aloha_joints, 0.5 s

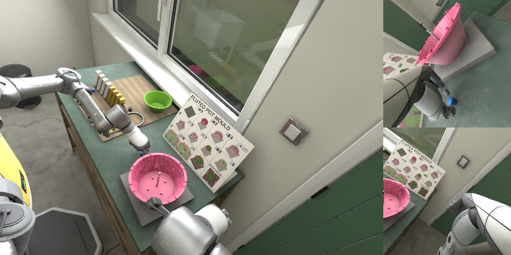R joints 60 125 -51 113 -69 56 -167, 449 -462 333, 0 0 -100, 100 0 0, 104, tips 9 -10 133, 25 112 135, 6 113 135, -11 113 131. L joints 56 45 -71 124 39 -57 19, 565 17 29, 27 6 -96, -32 95 -3, 15, tips 15 -28 134, 17 -72 135, 7 -47 76, -11 -44 70. Torso joints 652. Base. Camera 237 -513 867, 55 46 -70, 77 -60 22
[0.973, 0.790, -1.245, 2.163, 0.676, -0.992, 0.330, 0.15, 0.015, -0.028, 0.134, 0.017, -0.072, 0.135, 0.007, -0.047, 0.076, -0.011, -0.044, 0.070, 1.039, 2.174, -0.895, 1.977, -1.203, 0.973, -2.920, 1.00, 0.009, -0.010, 0.133, 0.025, 0.112, 0.135, 0.006, 0.113, 0.135, -0.011, 0.113, 0.131, 0.652, 0.000, 0.000, 0.000]

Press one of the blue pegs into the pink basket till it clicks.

[1.100, 0.823, -1.193, 2.060, 1.183, -0.934, 0.212, 0.14, 0.016, -0.029, 0.134, 0.015, -0.073, 0.135, 0.007, -0.047, 0.080, -0.011, -0.043, 0.071, 1.039, 2.176, -0.895, 1.978, -1.203, 0.973, -2.920, 1.00, 0.009, -0.010, 0.133, 0.025, 0.112, 0.135, 0.007, 0.113, 0.135, -0.011, 0.113, 0.131, 0.652, 0.000, 0.000, 0.000]
